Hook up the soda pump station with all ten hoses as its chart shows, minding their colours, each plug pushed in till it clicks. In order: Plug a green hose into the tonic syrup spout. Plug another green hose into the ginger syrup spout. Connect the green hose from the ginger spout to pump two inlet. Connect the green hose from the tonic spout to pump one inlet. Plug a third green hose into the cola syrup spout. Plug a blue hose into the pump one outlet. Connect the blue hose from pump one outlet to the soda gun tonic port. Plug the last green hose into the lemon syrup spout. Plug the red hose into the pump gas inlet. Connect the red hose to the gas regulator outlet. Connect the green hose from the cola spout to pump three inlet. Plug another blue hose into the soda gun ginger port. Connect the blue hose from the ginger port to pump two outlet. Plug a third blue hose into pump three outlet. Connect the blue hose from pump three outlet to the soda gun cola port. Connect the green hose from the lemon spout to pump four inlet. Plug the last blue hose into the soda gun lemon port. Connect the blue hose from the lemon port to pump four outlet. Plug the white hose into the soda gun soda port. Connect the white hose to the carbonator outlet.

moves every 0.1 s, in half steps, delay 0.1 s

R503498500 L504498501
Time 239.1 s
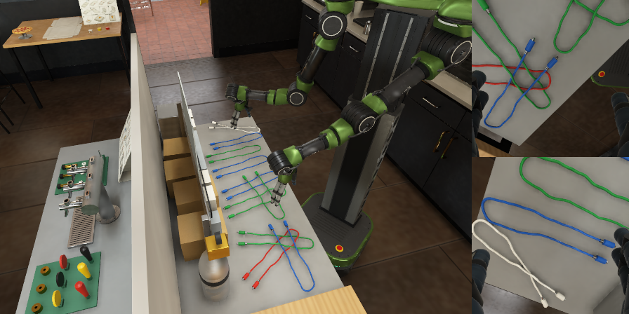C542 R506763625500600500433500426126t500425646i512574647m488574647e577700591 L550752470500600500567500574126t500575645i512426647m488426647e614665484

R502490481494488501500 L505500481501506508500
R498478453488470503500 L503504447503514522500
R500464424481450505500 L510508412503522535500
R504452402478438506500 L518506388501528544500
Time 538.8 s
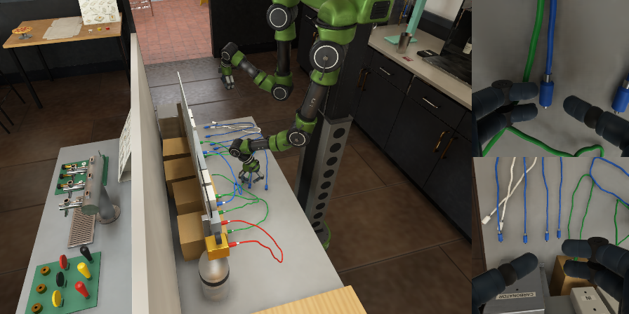C542 R486722647505598483543482411023t500480629i512519630m488519631e561703610 L516803533499600492599500484023t500521630i512481631m488481630e567702512

L500534500
L500528500
L503516500
hold
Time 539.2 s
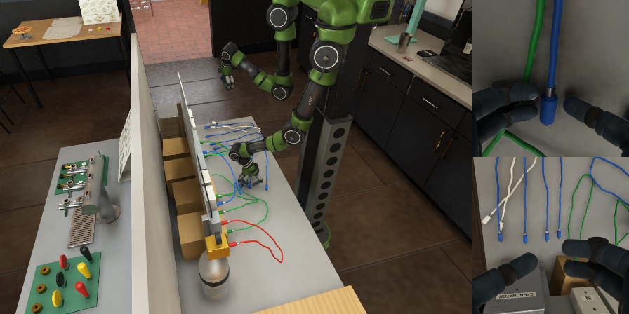C542 R486721647505598483543483411023t500480629i512519630m488519631e561703610 L515809533499600493599500484022t500521630i512481629m488481630e562701514

Lt500495500i500503501m500504500
hold
Lt500495500m500505500
Lt500495500i500499501m500505500
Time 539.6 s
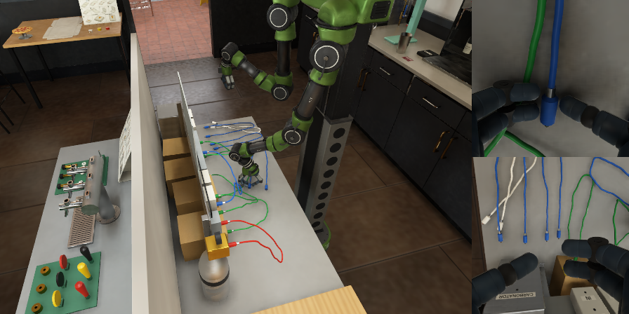C542 R486722647505598483543482411023t500480629i512519630m488519631e561703610 L515809533498600493599501484016t500516629i512483629m488483631e562701514

Lt500495500m500505500
Lt500501500m500501499
L507506498t500494496i500505499m500507496
Lt500487491i500511496m500513493
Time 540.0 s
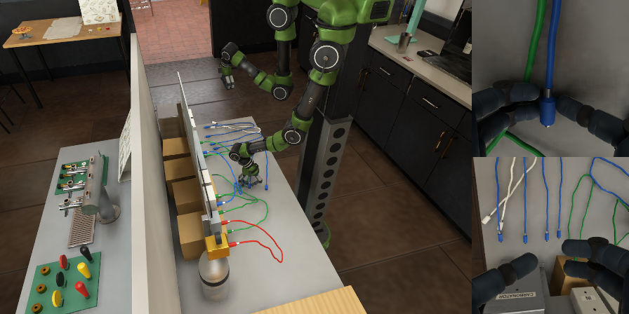C542 R486722647505598483543482411023t500480629i512519630m488519631e561703610 L515809533498600493599501484013t500513629i512482629m488484631e563701514

Lt500482487i500515494m500517491
hold
hold
Lt500486490
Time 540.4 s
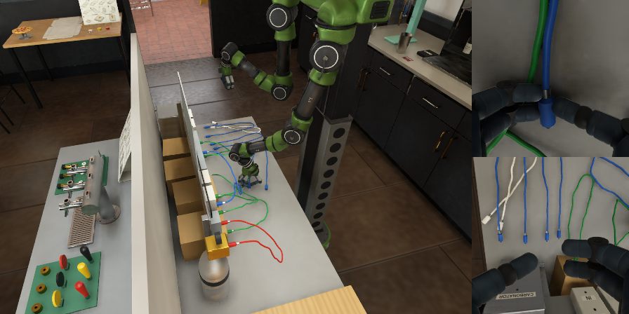C542 R486722647505598483543482411023t500480629i512519630m488519631e561703610 L515809533498600493599501484007t500510626i512485628m488485630e562701514

hold
Lm500516492
hold
hold
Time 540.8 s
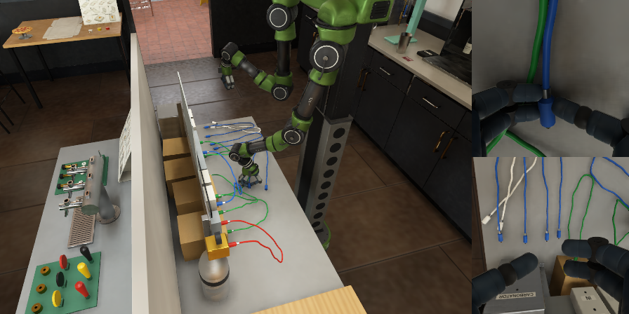C542 R486722647505598483543482411023t500480629i512519630m488519631e561703610 L515809533498600493599501484007t500510626i512485628m488485630e562701514

L507494498
L507484498
L507470498498502499500
L504454498500506500500
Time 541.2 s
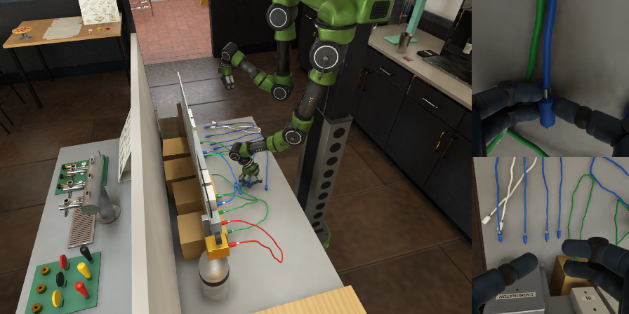C542 R486722647505598483543482411023t500480629i512519630m488519631e561703610 L515807533499600493599500484007t500510626i512486629m488485631e564702513

L507424498502516504500
L509394495506528512500
L515376491509536525500
L519370489513538535500
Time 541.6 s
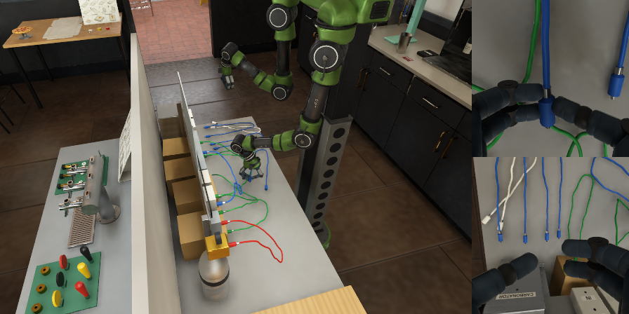C542 R486722647505598483543482411023t500480629i512519630m488519631e561703610 L516790533491600496595508470007t500510626i512486629m488485631e579703507

L519368489514542541500
L516368489512544540500
L513368490508548536500
L510368490503548532500
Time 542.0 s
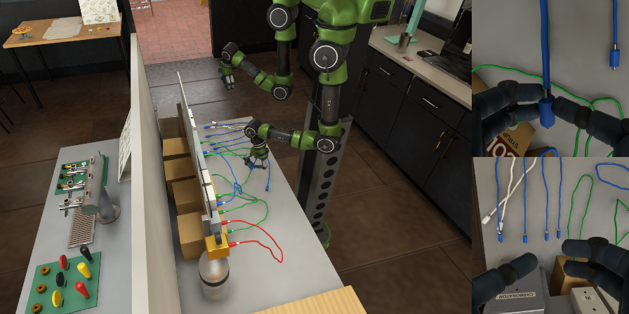C542 R486721647505598483543482411023t500480629i512519630m488519631e560703610 L518767531468594509579532448007t500510626i512486629m488485631e599701497

L504370488496552532500
L493372482490554530500
L477376475481556528500
L456384469473554525500
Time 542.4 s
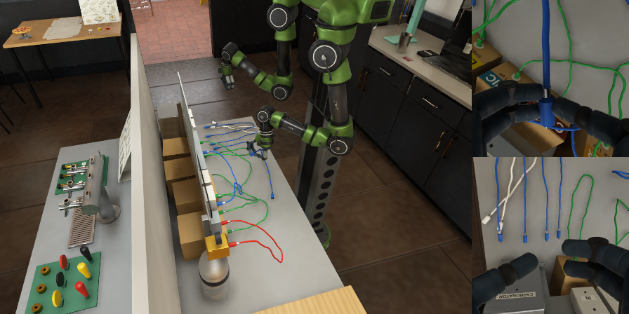C542 R486721647505598483543482411023t500480629i512519630m488519631e560703610 L517744529456588517551540424007t500510626i512486629m488485631e608698492

L431400465467552517500
L410420466465546509500
L391450471468538496500
L381482477475532486500
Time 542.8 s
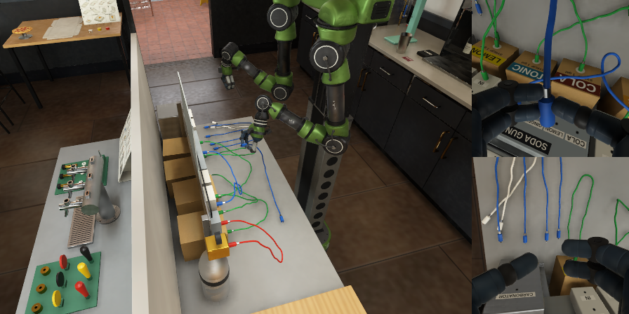C542 R486721647505598483543483411023t500480629i512519630m488519631e561703610 L503729523456589514524526406007t500510626i512486629m488485631e598702499

L386526491485524473500
L401562504492516464500
L415588515497510458500
L425594518500508457500
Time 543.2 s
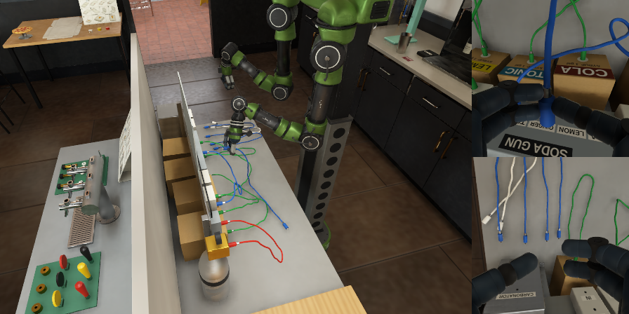C542 R486722647505598483543483411023t500480629i512519630m488519631e561703610 L484738522477597513516516403007t500510626i512486629m488485631e574703508

L433576512500506467500
L440550502500502480500
L451528495
L462514491
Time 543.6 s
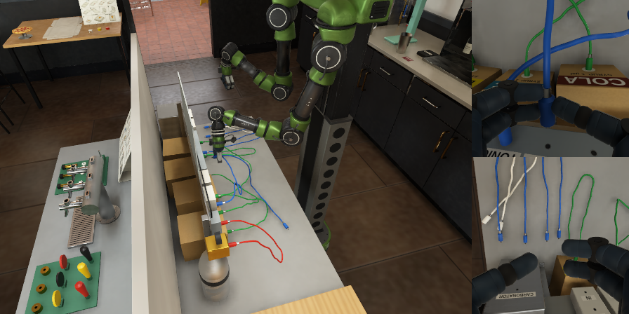C542 R486722647505598483543482411023t500480629i512519630m488519631e561703609 L472749523493599513516514402007t500510626i512486629m488485631e557700512

L478506493
hold
hold
hold
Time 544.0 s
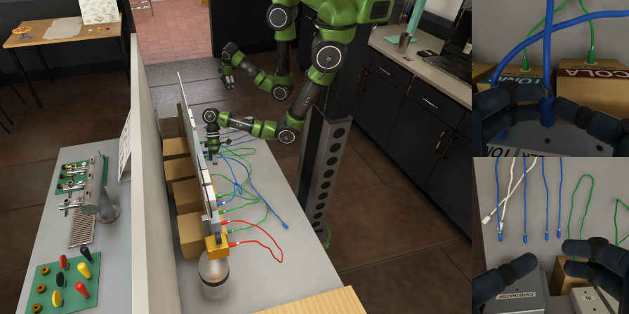C542 R486722647505598483543482411023t500480629i512519630m488519631e561703609 L469750523493599513516514402007t500510626i512486629m488485631e554699512

hold
hold
hold
L506498499
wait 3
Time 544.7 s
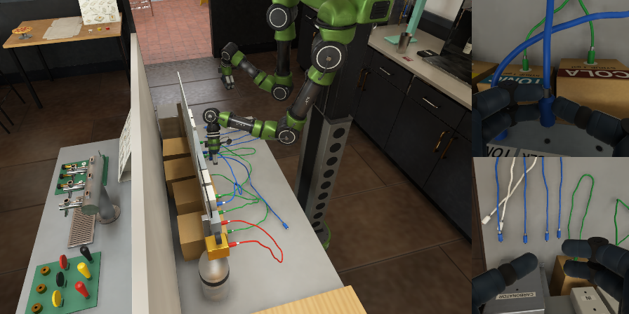C542 R486722647505598483543482411023t500480629i512519630m488519631e561703609 L470750523493599513516514402007t500510626i512486629m488485631e555699512

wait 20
L494500498
L487500497499500502500
L482500497499500504500
L484500495499500504500
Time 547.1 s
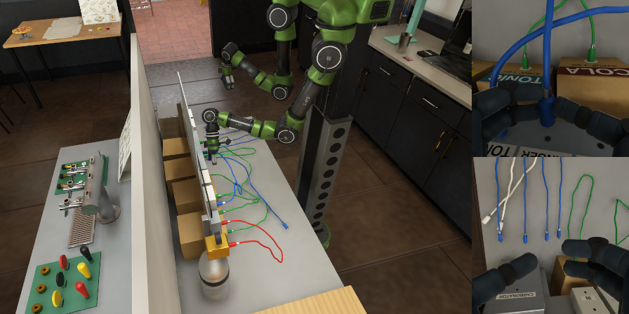C542 R486722647505598483543482411023t500480629i512519630m488519631e561703609 L468750522492599513516514402007t500510626i512486629m488485631e553699513

L486498495
L488498496
L488498496
L486498495
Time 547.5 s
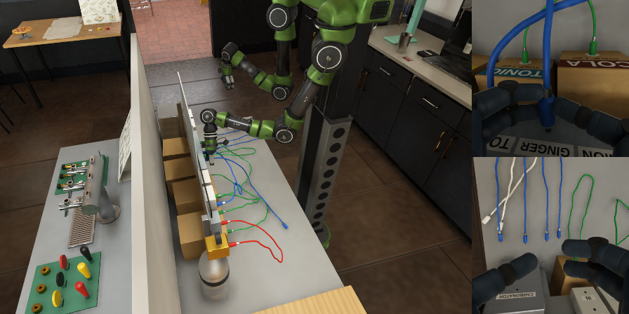C542 R486722647505598483543482411023t500480629i512519630m488519631e561703609 L465750522491599513516514402007t500510626i512486629m488485631e551698513

L483498492
L479496491
L473496492
L469496491
